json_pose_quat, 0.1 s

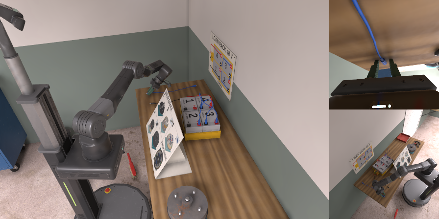R 243 679 17, -63 -4 -78, 6 -100 0, 30. Base. Camera 525 -834 1013, -9 79 -61, 100 7 -6
{"arm": {"position": [0.243, 0.679, 0.017], "rotation": [0.009, 0.942, 0.030, -0.333], "gripper": 0.030}, "base": [0.000, 0.000, 0.000]}

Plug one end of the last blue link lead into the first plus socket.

{"arm": {"rotation": [0.008, 0.942, 0.030, -0.333], "gripper": 0.000}}
